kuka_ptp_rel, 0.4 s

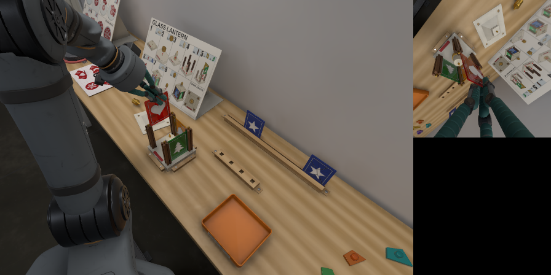R joints -32 6 12 114 -55 53 75, 594 128 1024, 44 -30 -85, 58 82 0, 7. Torso joints 730. Base. Camera 81 -139 1490, 64 14 -76, 24 -97 2

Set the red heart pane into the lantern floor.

PTP_REL {A1 -0.36, A2 0.53, A3 2.13, A4 2.48, A5 -2.03, A6 -4.11, A7 5.50}
GRIP(0.3)
